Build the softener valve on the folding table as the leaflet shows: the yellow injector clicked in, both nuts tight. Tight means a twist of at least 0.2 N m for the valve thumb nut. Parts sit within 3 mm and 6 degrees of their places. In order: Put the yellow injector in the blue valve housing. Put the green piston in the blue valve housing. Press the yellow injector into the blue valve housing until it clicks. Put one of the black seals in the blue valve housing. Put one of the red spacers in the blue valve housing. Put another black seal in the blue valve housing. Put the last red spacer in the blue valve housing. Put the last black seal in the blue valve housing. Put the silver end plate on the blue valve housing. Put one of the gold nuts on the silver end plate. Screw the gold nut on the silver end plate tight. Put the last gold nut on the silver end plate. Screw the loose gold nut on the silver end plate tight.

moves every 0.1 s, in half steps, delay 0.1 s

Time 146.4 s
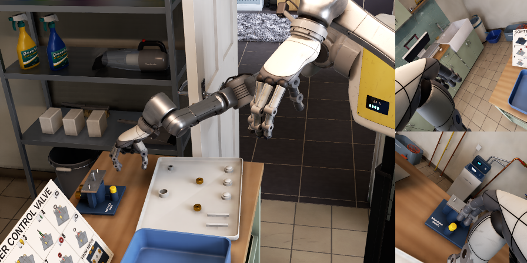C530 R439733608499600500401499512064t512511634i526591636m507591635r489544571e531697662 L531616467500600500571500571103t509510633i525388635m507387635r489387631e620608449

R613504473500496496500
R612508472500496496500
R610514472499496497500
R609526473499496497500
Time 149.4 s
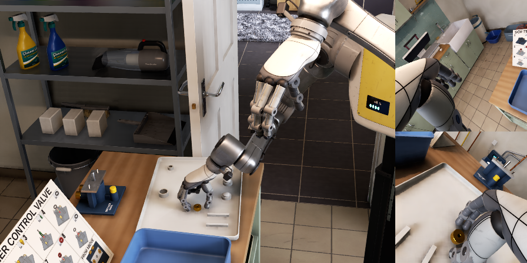C530 R488767597500600500400500504041t514522634i526579635m507579635r489543572e565715668 L531616467500600500571500571103t509510633i525388635m507387635r489387631e620608449

R503500499i500495500m500495500
Rt500503500i500495500m500495500
Rt500503500i500495500m500495500
Rt500503500i500495500m500495500
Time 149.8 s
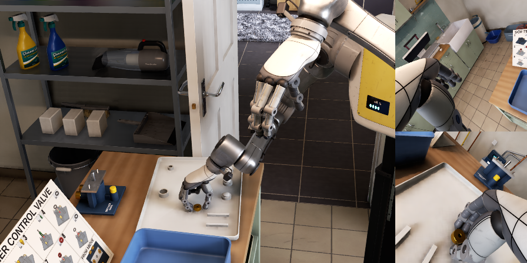C530 R488767597500600500400500504030t515527634i526572635m507572635r489543572e565715668 L531616467500600500571500571103t509510633i525388635m507387635r489387631e620608449

Rt501503500i500495500m500495500
Rt501504500i500495500m500495500
Ri500495500m500495500
Rt500499500i500494500m500499500
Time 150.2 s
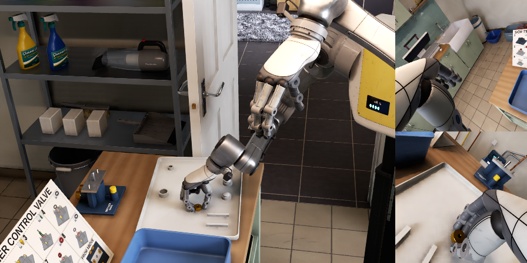C530 R488767597500600500400500504021t515530634i526567636m507567635r489543572e565715668 L531616467500600500571500571103t509510633i525388635m507387635r489387631e620608449

Rt500504499i499498499m500498499r500500499
Rt501511498i499497498m500496498r500500497
Rt501514497i499497498m499495498
Rt501510498m499496499r500500497
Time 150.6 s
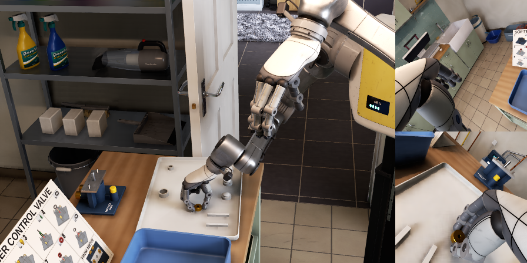C530 R488767597500600500400500504019t515530634i525565635m507566635r489543570e565715668 L531616467500600500571500571103t509510633i525388635m507387635r489387631e620608449

Rt501510498i499494499m500495498r500500497
Rt501510498r500500497
Rt501510497i499494498r500500497
R504496502t501511497m500494498r500500497
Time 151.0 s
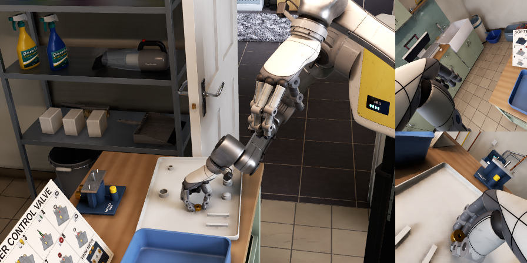C530 R488767597500600500400500504019t515531634i526565636m507566635r489543566e565715668 L531616467500600500571500571103t509510633i525388635m507387635r489387631e620608449

Rt501511497i499494498r500501497
R502494501t501512497m499494498r500501497
R503486499t501512497r500501497
R503472499t501512497r500501498
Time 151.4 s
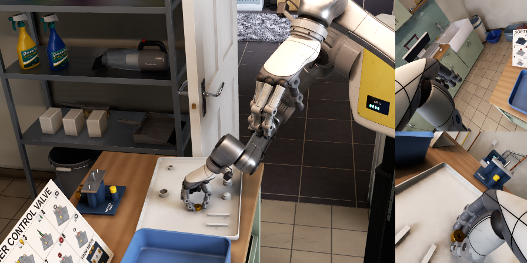C530 R488767597500600500400500504018t515531634i526565635m507566635r489544563e566715668 L531616467500600500571500571103t509510633i525388635m507387635r489387631e620608449

R497454501t501512497
R486440502500502500500t501513497i499493498r500502499
R461432503500504500500t501514497
R435432506t501514496m500494497e435476492
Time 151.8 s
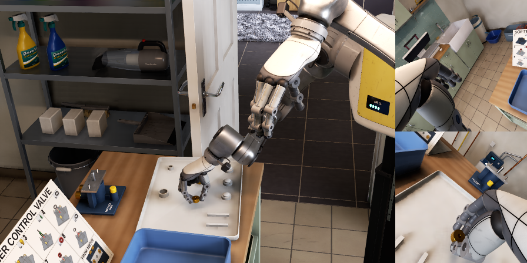C530 R486757597500600499400500505018t515531634i526565635m506566635r489546561e563714669 L532616467500600500571500571103t509510633i525388635m507387635r489387631e620608449

R417438510500504500500t501514496m500493497e425470490
R408446510t500514496
R405454511502504501500t500513496
R403458510t500513496
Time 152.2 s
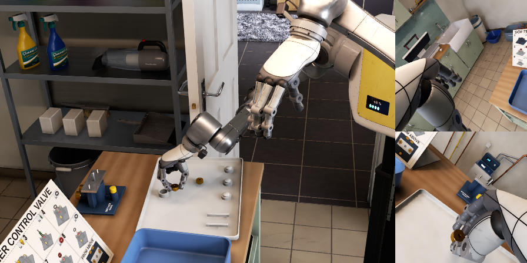C530 R468746599501600499400501508018t515532634i526565636m507566635r489547560e550708667 L531616467500600500571500571103t509510633i525388635m507387635r489387631e620608449

R403460512501504503500t500514496
R400462513t500514496
R401466511499504502500t500514496
R401468511t500514496e436464466
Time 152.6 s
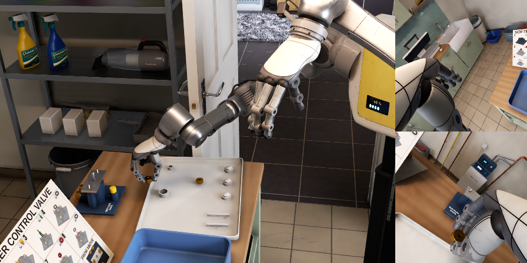C530 R447739601501600500400501510018t515531634i526565636m507566635r489547560e536703662 L531616467500600500571500571103t509510633i525388635m507387635r489387631e620608449

R400472513501504503500t500514496
R400476513501504503500t500514496
R398482512t500514496
R396488511501502503500t500514496i498492497
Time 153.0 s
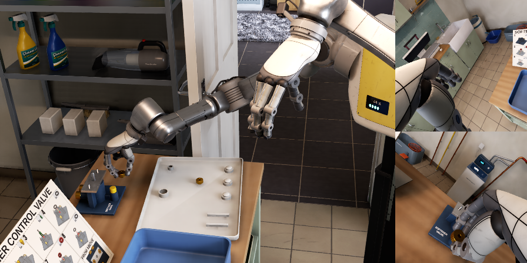C530 R426734603501600500401501512018t515531634i526565636m507566635r489547560e524696654 L531616467500600500571500571103t509510633i525388635m507387635r489387631e620608449

R401498511501504503500t500513496
R410508511t500514496
R430520510500504504500t500514497i499493498
R453528506t500514496m500494498
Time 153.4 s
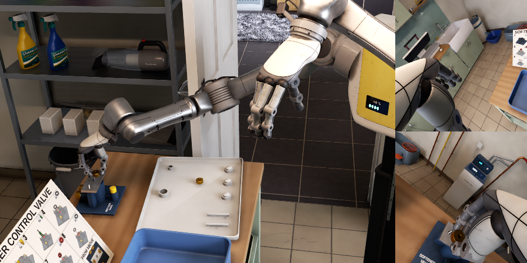C530 R405735605502600500401502514018t515531634i526565635m507565635r489547560e512689641 L531616467500600500571500571103t509510633i525388635m507387635r489387631e620608449

R477526502t500514496
R494520499t500514496
Rt500513496
R504502500t500513496
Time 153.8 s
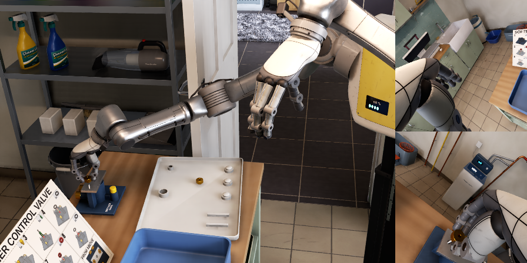C530 R400740606501600500401501515018t515532634i526565636m507566636r489547560e509688633 L531616467500600500571500571103t509510633i525388635m507387635r489387631e620608449

Rt500513496
Rt500513496
R504498500t500513497
R504500500t500513497
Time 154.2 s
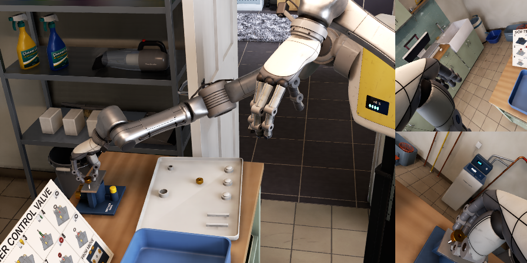C530 R400740606500600500401500515018t515532634i526565636m507566636r489547560e509688633 L531616467500600500571500571103t509510633i525388635m507387635r489387631e620608449

R504502500502500501500t500513497
R504504500t500514496
R504506500t500514496
R504506500t500514496
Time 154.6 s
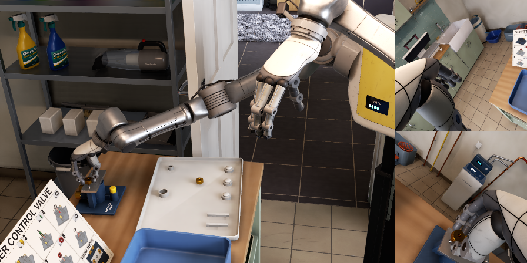C530 R400742606500600501401500515018t515531634i526565636m507566636r489547560e510689633 L531616467500600500571500571103t509510633i525388635m507387635r489387631e620608449

R504506500t500513496
R504506500t500513496
R504508500t500513496
R504508500t500513497m500493497
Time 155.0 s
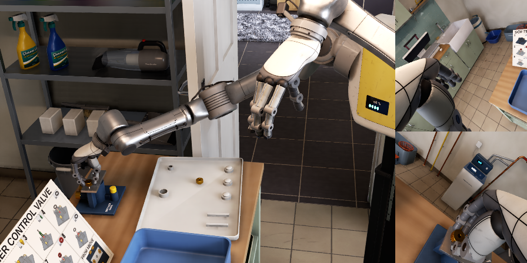C530 R400744606500600501401500515018t515532634i526565636m507566636r489547560e510689632 L531616467500600500571500571103t509510633i525388635m507387635r489387631e620608449

R504506500t500513497
R504504500t499513497
R504504500t500513496
R504506500t500513496
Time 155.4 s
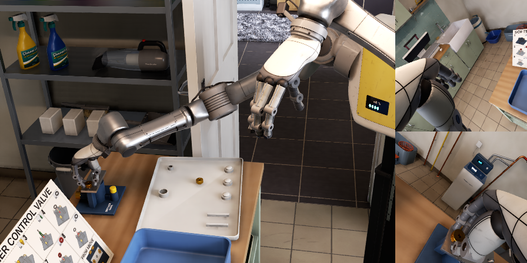C530 R400745606499600500401499515018t515532634i526565636m507566635r489547560e510690631 L531616467500600500571500571103t509510633i525388635m507387635r489387631e620608449

Rt500513496
R504496500t500513496
Rt500513497
Rt499513496
